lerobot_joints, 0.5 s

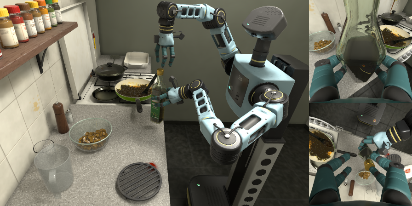R joints 151 -2 -140 61 -17 95 107, 475 -39 376, -1 0 -100, -33 94 0, 44, tips 18 -31 131, 19 30 131, -19 30 131, -19 -31 131. L joints 73 41 -77 132 -152 69 -25, 491 -3 195, 75 -44 -49, -51 -86 0, 54, tips 18 35 131, 19 -34 131, -19 -34 131, -19 36 131. Torso joints 710. Camera 546 878 713, -3 -85 -53, -100 1 4
{"right_j1.pos": 150.8, "right_j2.pos": -2.0, "right_j3.pos": -139.5, "right_j4.pos": 60.9, "right_j5.pos": -17.1, "right_j6.pos": 94.8, "right_j7.pos": 106.6, "right_grip.pos": 40, "right_thumb_x.pos": 18.5, "right_thumb_y.pos": -30.6, "right_thumb_z.pos": 130.8, "right_index_x.pos": 18.6, "right_index_y.pos": 30.0, "right_index_z.pos": 131.0, "right_middle_x.pos": -18.6, "right_middle_y.pos": 30.1, "right_middle_z.pos": 130.9, "right_ring_x.pos": -18.6, "right_ring_y.pos": -30.6, "right_ring_z.pos": 131.0, "left_j1.pos": 72.8, "left_j2.pos": 40.6, "left_j3.pos": -77.1, "left_j4.pos": 131.9, "left_j5.pos": -151.9, "left_j6.pos": 68.8, "left_j7.pos": -25.5, "left_grip.pos": 48, "left_thumb_x.pos": 18.4, "left_thumb_y.pos": 35.5, "left_thumb_z.pos": 130.7, "left_index_x.pos": 18.6, "left_index_y.pos": -34.5, "left_index_z.pos": 130.9, "left_middle_x.pos": -18.6, "left_middle_y.pos": -34.4, "left_middle_z.pos": 130.9, "left_ring_x.pos": -18.6, "left_ring_y.pos": 35.8, "left_ring_z.pos": 130.8, "t1.pos": 710.2}

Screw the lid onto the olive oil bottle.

{"right_j1.pos": 157.1, "right_j2.pos": 19.7, "right_j3.pos": -128.1, "right_j4.pos": 83.4, "right_j5.pos": -29.9, "right_j6.pos": 96.1, "right_j7.pos": 115.2, "right_grip.pos": 40, "right_thumb_x.pos": 18.5, "right_thumb_y.pos": -30.7, "right_thumb_z.pos": 130.8, "right_index_x.pos": 18.6, "right_index_y.pos": 31.0, "right_index_z.pos": 130.9, "right_middle_x.pos": -18.6, "right_middle_y.pos": 30.9, "right_middle_z.pos": 130.8, "right_ring_x.pos": -18.6, "right_ring_y.pos": -30.8, "right_ring_z.pos": 130.9, "left_j1.pos": 71.3, "left_j2.pos": 67.9, "left_j3.pos": -73.8, "left_j4.pos": 134.6, "left_j5.pos": -140.3, "left_j6.pos": 48.9, "left_j7.pos": -36.6, "left_grip.pos": 35, "left_thumb_x.pos": 18.5, "left_thumb_y.pos": 2.9, "left_thumb_z.pos": 121.4, "left_index_x.pos": 18.6, "left_index_y.pos": 15.0, "left_index_z.pos": 105.1, "left_middle_x.pos": -18.6, "left_middle_y.pos": 15.2, "left_middle_z.pos": 105.1, "left_ring_x.pos": -18.6, "left_ring_y.pos": -14.4, "left_ring_z.pos": 108.0, "t1.pos": 709.6}
